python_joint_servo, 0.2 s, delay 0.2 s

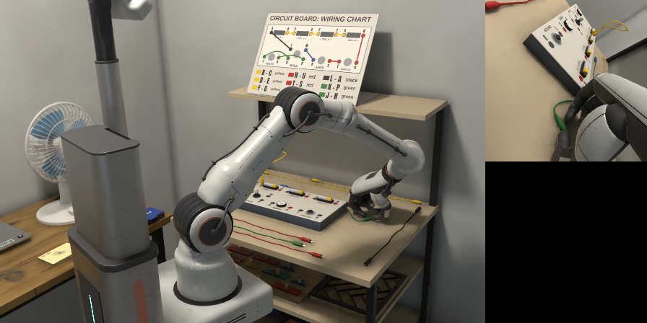R joints 11 43 81 22 78 -162, 704 18 751, 27 6 -96, -19 98 1, 8, tips 25 46 155, 25 88 156, 9 62 103, -14 58 89, -31 57 80. Torso joints 380. Camera -537 -967 1519, 56 75 -34, 79 -61 -5
arm.servo_j([0.198, 0.747, 1.411, 0.392, 1.369, -2.829])
arm.gripper.move(0.008)
arm.move_thumb(0.025, 0.046, 0.155)
arm.move_index(0.025, 0.088, 0.156)
arm.move_middle(0.009, 0.062, 0.103)
arm.move_ring(-0.014, 0.058, 0.089)
arm.move_little(-0.031, 0.057, 0.080)
torso.move(0.380)

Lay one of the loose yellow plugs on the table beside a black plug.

arm.servo_j([0.193, 0.740, 1.366, 0.363, 1.412, -2.802])
arm.move_thumb(0.024, 0.046, 0.155)
arm.move_middle(0.009, 0.062, 0.105)
arm.move_ring(-0.014, 0.058, 0.094)
arm.move_little(-0.031, 0.057, 0.083)
